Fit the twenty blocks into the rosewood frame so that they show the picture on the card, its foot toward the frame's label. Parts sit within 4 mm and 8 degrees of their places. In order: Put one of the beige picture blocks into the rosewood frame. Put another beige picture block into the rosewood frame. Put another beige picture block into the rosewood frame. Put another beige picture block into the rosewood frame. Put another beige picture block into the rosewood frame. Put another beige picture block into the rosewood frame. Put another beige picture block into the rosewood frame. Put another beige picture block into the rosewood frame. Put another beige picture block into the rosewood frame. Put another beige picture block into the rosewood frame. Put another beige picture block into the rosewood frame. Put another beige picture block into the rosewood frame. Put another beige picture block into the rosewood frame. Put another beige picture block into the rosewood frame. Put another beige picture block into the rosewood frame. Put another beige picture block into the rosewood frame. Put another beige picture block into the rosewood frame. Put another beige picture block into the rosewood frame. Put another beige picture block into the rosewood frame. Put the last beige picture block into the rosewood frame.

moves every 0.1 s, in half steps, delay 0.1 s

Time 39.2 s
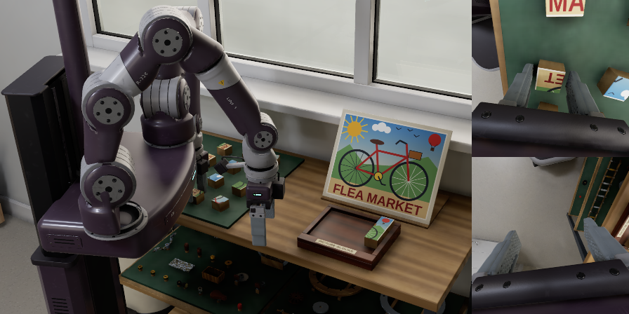C528 R503713558500600499521501598094e463600551 L456767686500600499560501580037e458642702

hold
hold
L500496498500500500492
L502486498
L507470493500498500500
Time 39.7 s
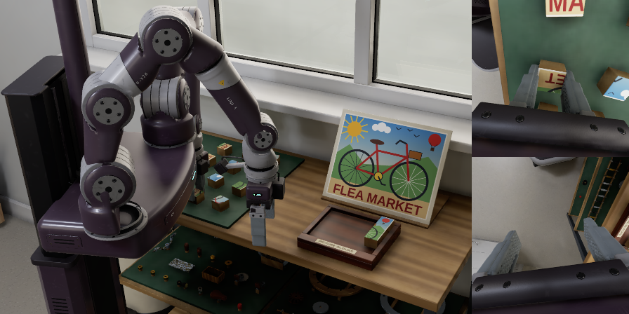C528 R503713558500600499521501598094e463600551 L456767686500600500560500580035e458642702

L524448481500492500500
L544432468500488500500
L572444450500480500500
L592468435498470498500
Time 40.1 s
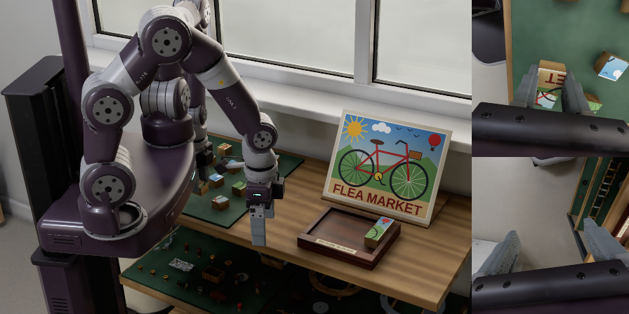C528 R503713558500600499521501598094e463600551 L461757682499600501555500583035e466631695

L603486429498462498500
L605496427498456498500
L606498424497450496500
L607498426499448496500
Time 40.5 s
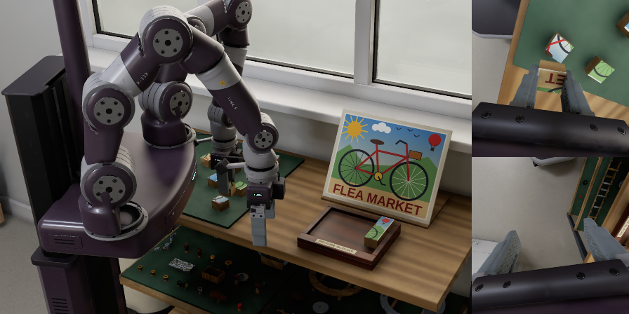C528 R503714558500600499521501598094e463599551 L483753668498600501530499595035e493626674

L605500427498448498500
L607500426498446498500
Re498500500 L609498428498446498500e541502419
Re498500500 L607500428499448496500e541506430
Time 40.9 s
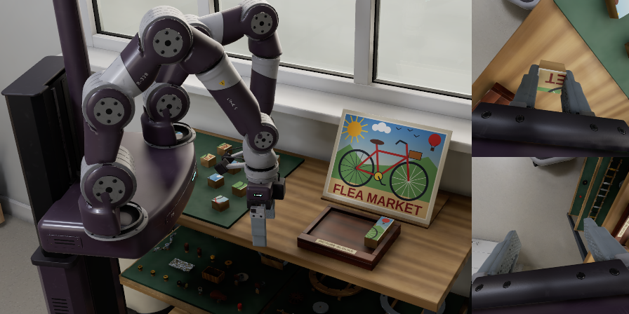C528 R503714558500600499521501598094e463599551 L507753651499600501490499600035e506625650

L609500428500446498500e531512435
L609500428500446498500e520518441
L611498426500448498500e520524445
L608502424500450498500e525534450
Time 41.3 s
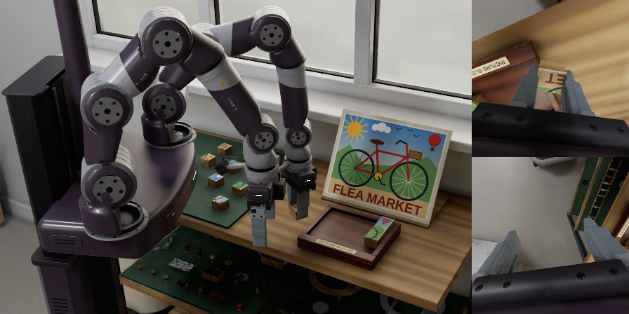C528 R503714558500600499521501598094e463600551 L531753635499600500452499588035e513628635

Re502502500 L610504424500454498500e526546454
L609506428500458498500
L598506434500466498500
L581504444497476496500
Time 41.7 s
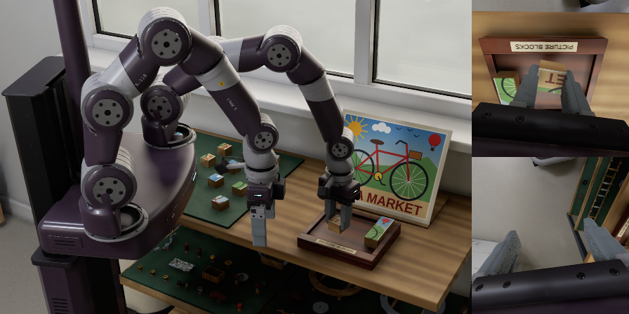C528 R503714558500600499521501598094e462600551 L555754618499600501424498565035e519637625

L555502462497484496500
L531500479500492498500
L513500490500496498500
hold
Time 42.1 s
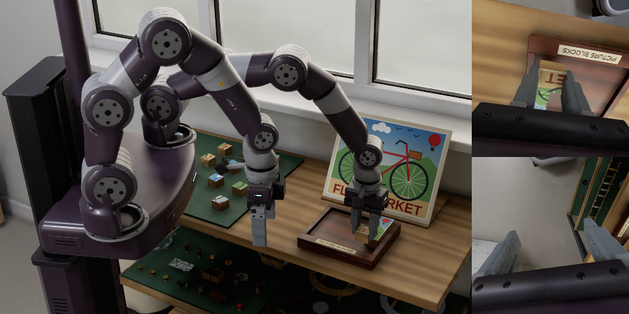C528 R503714558500600499521500598094e462600551 L568754609500600500416499555035e522645620

hold
hold
L500508500
L502518500
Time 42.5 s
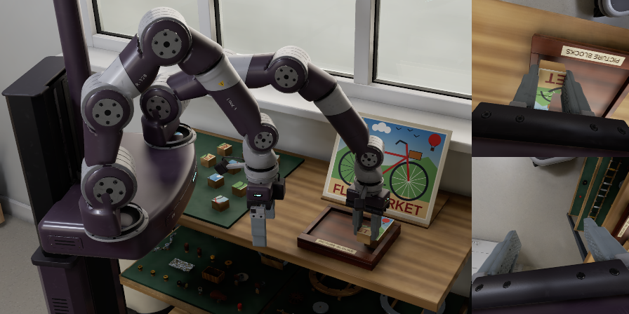C528 R503714558500600500521500598094e462600551 L568755609500600500416500554035e522646620

L502522502
L501520504
L500516502
L500512500
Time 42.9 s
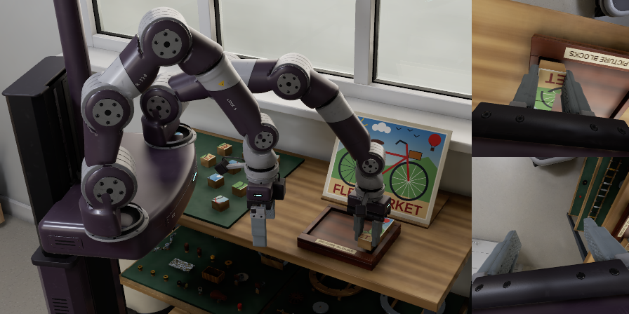C528 R503714558500600500521500598094e462600551 L569760609500600500416500554035e523650620

L502514498
L502516498
L502512498
L502506498500500500515
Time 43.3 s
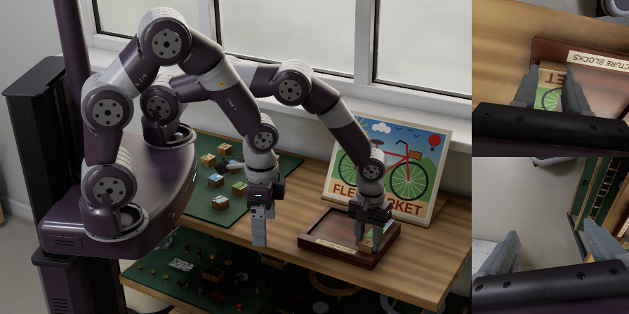C528 R503714558500600500521500598094e462600551 L569764609500600500416500554035e524654620

hold
hold
hold
hold
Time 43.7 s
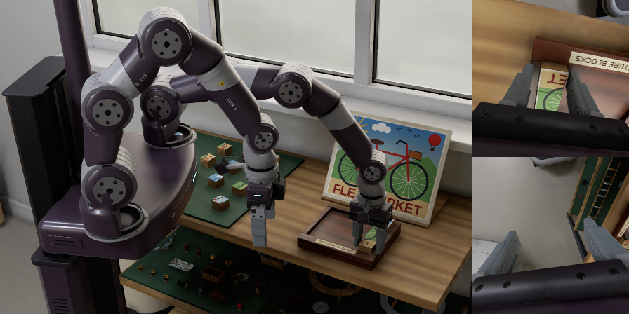C528 R503714558500600500521500598094e462600551 L570764609500600500416500554050e524655620

hold
hold
L498486500
L496470503
L486456514500496500500
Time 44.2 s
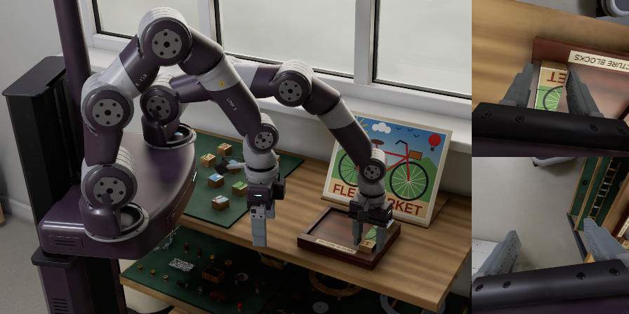C528 R503714558500600500521500598094e462600551 L570762609500600500416500554050e524654620

L474450532500494500506
L455464557500488500500
L438484579500480500500
L427494597500474500500
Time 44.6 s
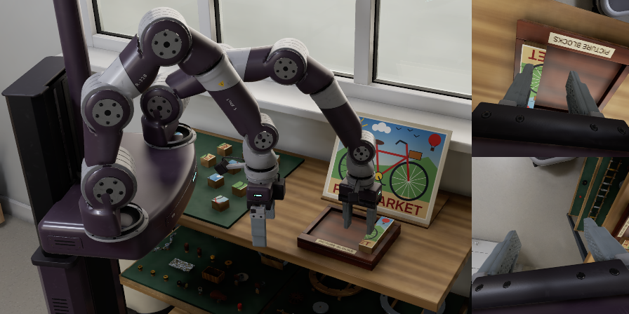C528 R503714558500600500521500598094e462600551 L563754618500600500412500548050e521643624

L422498604500468502500
L418498604500462502500
L418498606502458502500
L418498606502458502500
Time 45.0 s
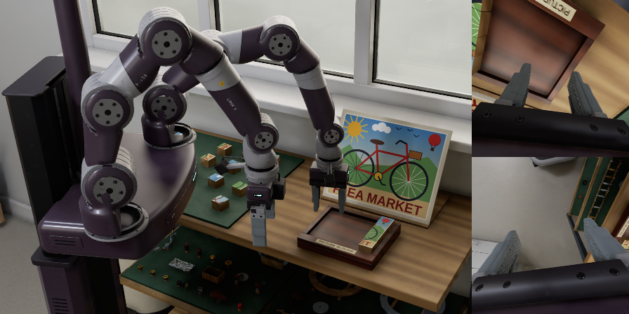C528 R503714558500600500521500598094e462600551 L547754641501600499403501524056e517634638

L418498604502458502500
L419498602502458502500
L420500604502456502500
L418500606500456502500
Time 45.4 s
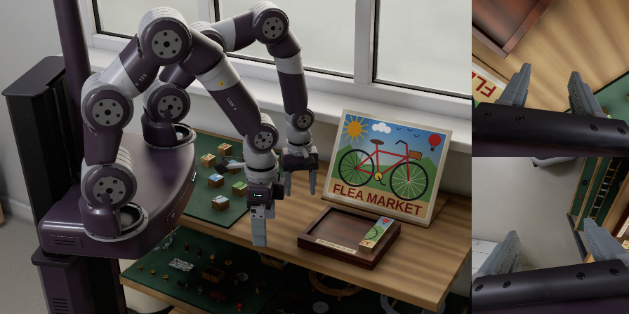C528 R503714558500600500521500598094e463600551 L529754664500600500400500492056e511630656

L418498606500458502500
L420498604502458502500
L419500602502458502500
L418502606502456500500
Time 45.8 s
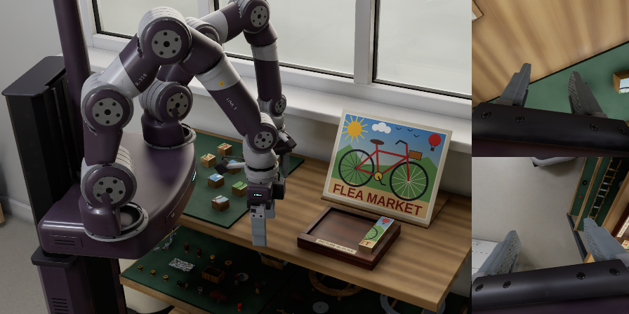C528 R503714558500600500521500598094e463600551 L512754688500600499408500461056e500629676

L420504606502458500500
L418510604502462502500
L420512604502468502500
L427512595502474502500
